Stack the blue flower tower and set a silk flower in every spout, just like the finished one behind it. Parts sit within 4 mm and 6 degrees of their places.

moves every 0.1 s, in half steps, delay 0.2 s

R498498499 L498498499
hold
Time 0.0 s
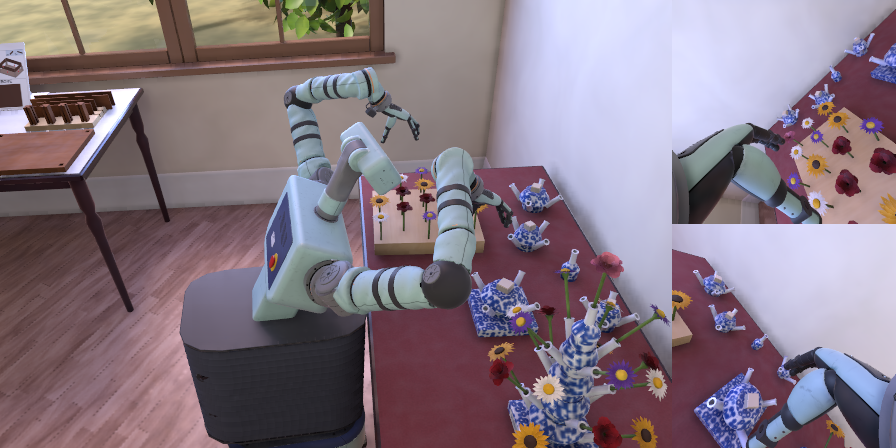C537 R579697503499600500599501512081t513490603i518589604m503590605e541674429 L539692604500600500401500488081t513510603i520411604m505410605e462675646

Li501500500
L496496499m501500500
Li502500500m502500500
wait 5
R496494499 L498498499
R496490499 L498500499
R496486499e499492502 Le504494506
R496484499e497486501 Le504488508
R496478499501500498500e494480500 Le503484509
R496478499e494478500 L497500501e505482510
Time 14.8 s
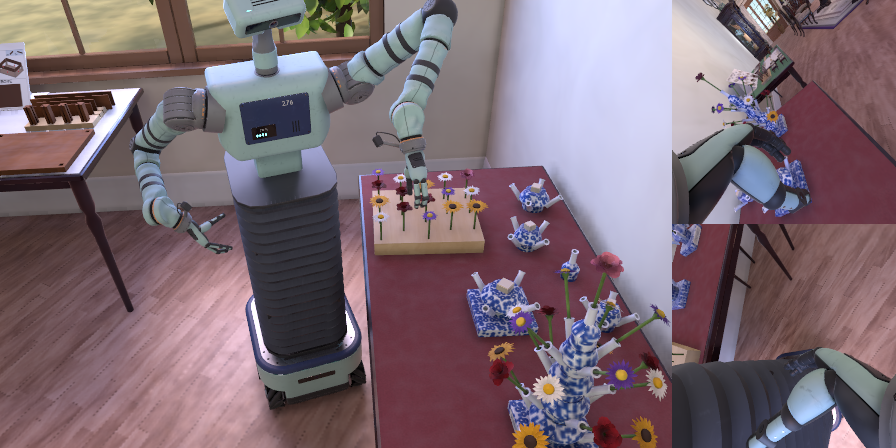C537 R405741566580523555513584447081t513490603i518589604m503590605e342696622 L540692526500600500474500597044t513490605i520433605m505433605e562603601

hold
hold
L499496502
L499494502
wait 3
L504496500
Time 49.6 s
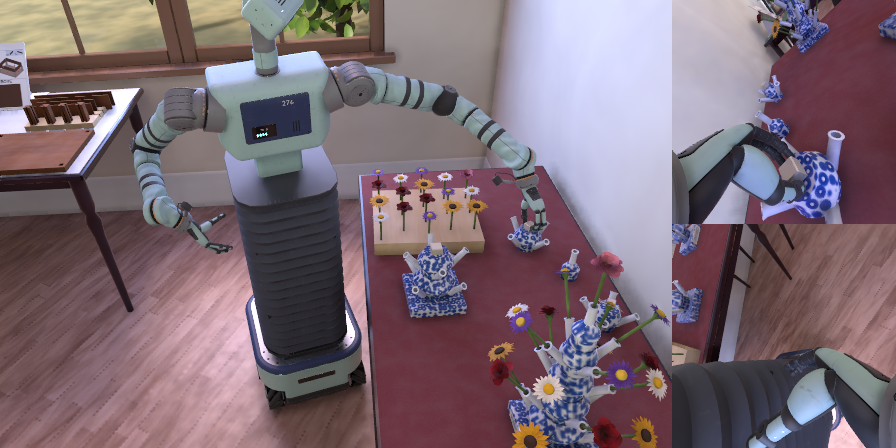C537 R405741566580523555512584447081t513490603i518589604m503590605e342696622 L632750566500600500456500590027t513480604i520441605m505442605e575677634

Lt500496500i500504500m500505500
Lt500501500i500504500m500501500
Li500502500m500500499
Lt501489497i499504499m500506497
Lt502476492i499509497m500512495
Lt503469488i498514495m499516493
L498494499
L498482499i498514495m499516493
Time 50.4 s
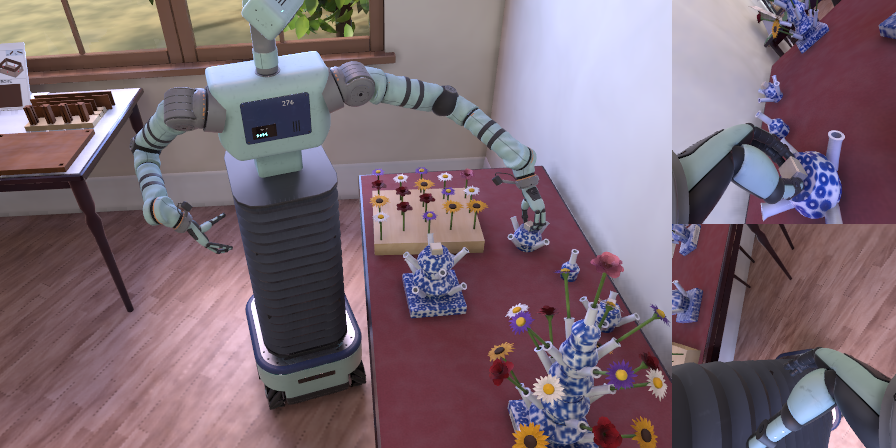C537 R405741566580523555512584447081t513490603i518589604m503590605e342696622 L632750566500600500456500590019t513477604i520446605m506446605e575677634

L500466500
L500450500
L493438498500502500500
L476426488500514500500
L458416477500526500500
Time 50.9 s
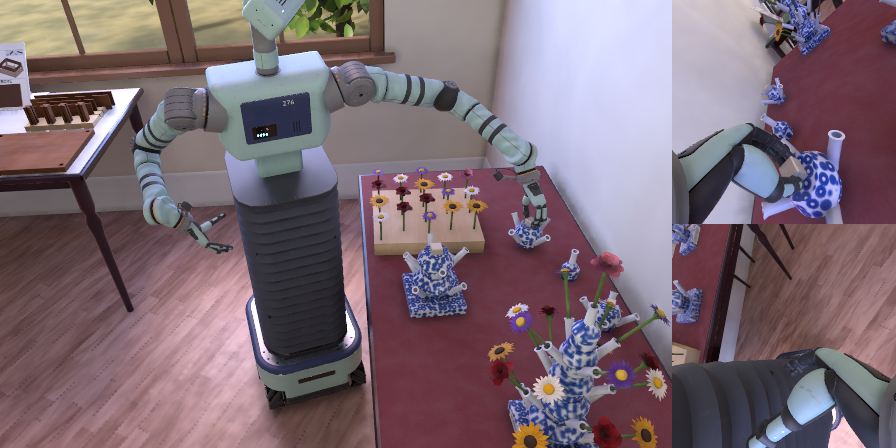C537 R405741566580523555512584447081t513490603i518589604m503590605e342696622 L633743566500600500457500590018t513477604i520446605m506446605e577670637

L440420465500532500500
L427428457500534500500
L422436454501534502500e505460496
L419440453501534502500e507466488
L415444452499534502500e506472486
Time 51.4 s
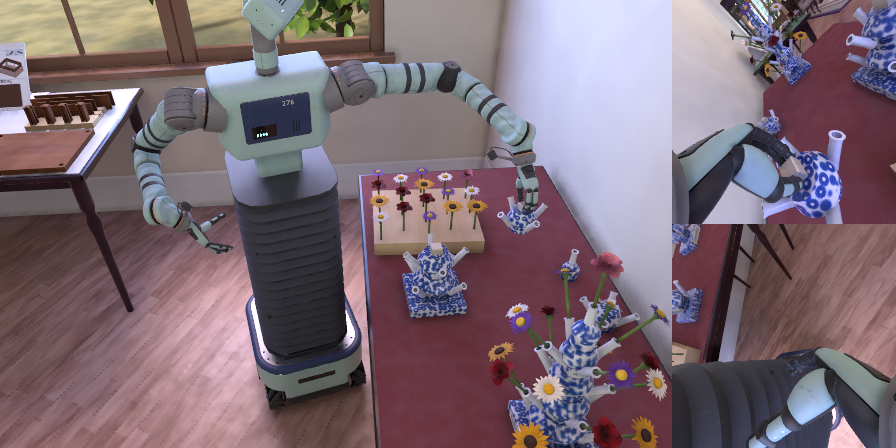C537 R405741566580523555512584447081t513490603i518589604m503590605e342696622 L621725559501600500478500598018t513477604i520446605m507446605e578659639

L415444450498534501500
L415446450500536500500
L415448450501536502500
L413448451499534502500
L413450451498534501500
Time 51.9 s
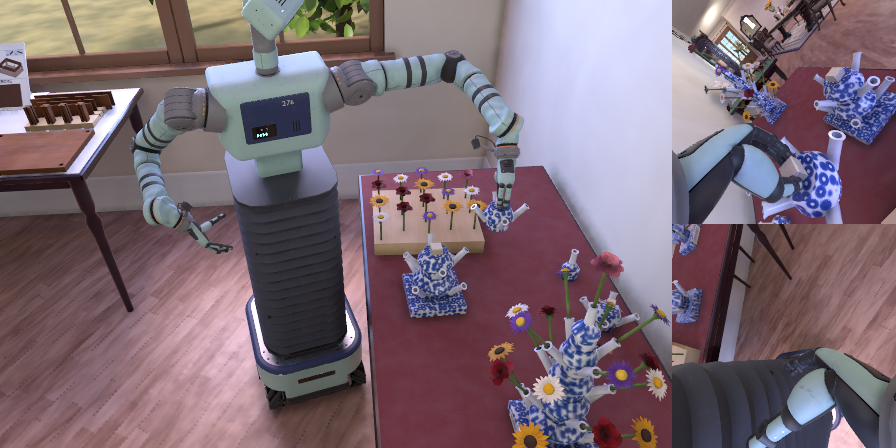C537 R405741566580523555512584447081t513490603i518589604m503590605e342696622 L596710544501600500513500599018t513477604i520446605m507446605e580650633

L413452451498534501500
L412452449501534502500
L411454447501534502500
L410458447498534501500
L408468448498534501500
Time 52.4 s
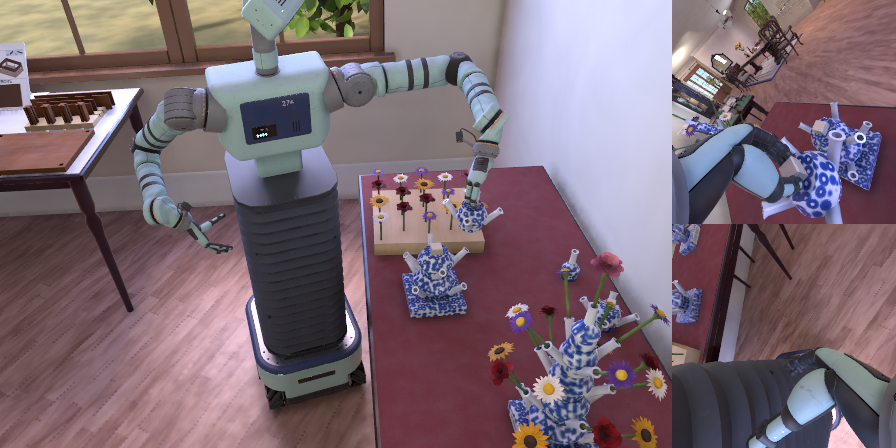C537 R405741566580523555512584447081t513490603i518589604m503590605e342696622 L574698530501600501544499590018t513477604i520446605m507446605e582651620

L413482451499534502500
L440506467499524502500
L471526486498514501500
L491520498
L499506502
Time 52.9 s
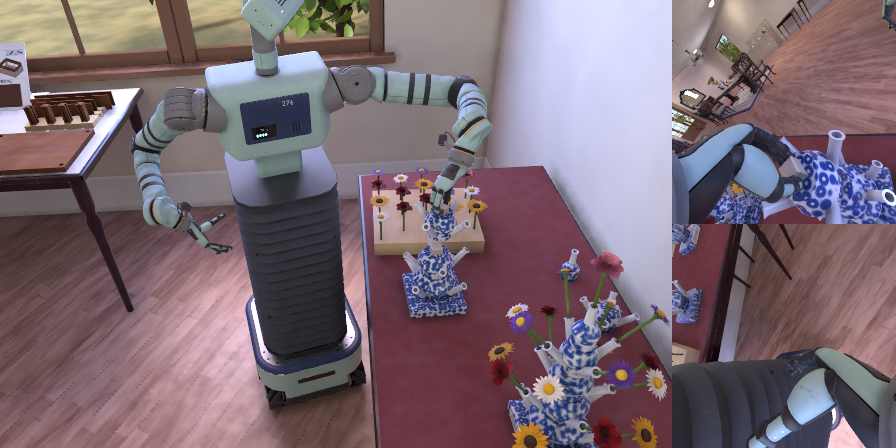C537 R405741566580523555512584447081t513490603i518589604m503590605e342696622 L554696517500600500566500575018t513477604i520446605m507446605e582661604

Lt504471487i498513495
hold
hold
hold
hold
